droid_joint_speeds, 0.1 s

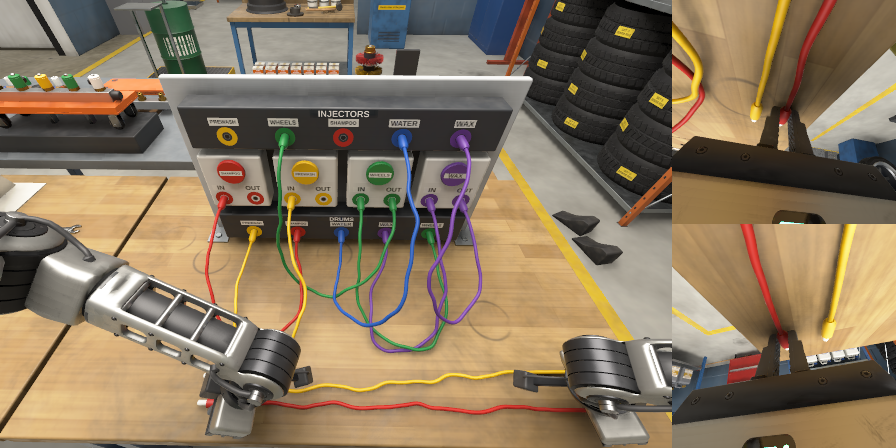R joints 70 71 -126 122 -144 81 -15, 238 -414 15, -1 -53 -85, 100 -2 0, 13. L joints 67 25 -120 116 -122 98 13, 249 188 15, 1 53 -85, -100 2 0, 13. Torso joints 481. Base. Head 0 46. Camera 120 0 556, 70 0 -72, 0 -100 0

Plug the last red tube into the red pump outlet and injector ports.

[0.29, 0.31, 0.12, 0.50, 0.14, 0.39, -0.19, 1.00, 0.23, 0.08, 0.17, 0.41, 0.26, 0.27, 0.11, 1.00, 0.001, 0.000, 0.000, 0.00, 0.00, 0.00]
